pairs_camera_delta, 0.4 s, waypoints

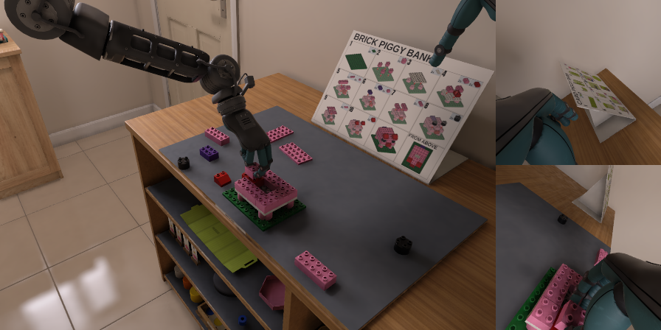R 16 5 898, 2 82 58, 60 45 -66, 26, tips 16 25 124, 23 66 125, 6 65 126, -10 43 56. L 316 -131 538, 1 82 58, -60 -45 66, 96, tips 15 12 123, 21 -106 124, 4 -106 125, -13 -107 122. Base. Camera 614, -1 -82 -58

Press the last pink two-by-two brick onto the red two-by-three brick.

R: position x=+2 y=+4 z=+1 rotation rx=-0.5 ry=-1.6 rz=-1.1 grip=-15 thumb thumb_x=+3 thumb_y=+28 thumb_z=-10 index index_x=-2 index_y=-15 index_z=-5 middle middle_x=-1 middle_y=-14 middle_z=-6 ring ring_x=+0 ring_y=+0 ring_z=+0 | L: position x=+0 y=+0 z=+0 | base forward=+0 left=+0 turn_left=+0.0
